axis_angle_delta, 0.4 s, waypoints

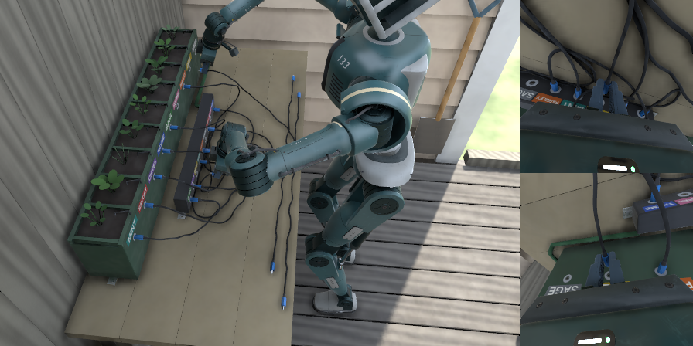R 581 -292 954, 31 -11 -95, -2 99 -12, 11. L 469 115 859, 32 -8 -95, -5 99 -10, 11. Base. Camera 214 1028 1961, 8 -64 -76, -99 -12 -1

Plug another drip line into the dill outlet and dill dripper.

right position: 0.4 -0.1 0.1; rotation: 0.87 0.42 0.25 0.2; gripper: 0.0
left position: 1.6 -0.3 -0.6; rotation: -0.31 -0.04 -0.95 1.6; gripper: 0.0
base: 0.0 0.0 0.0
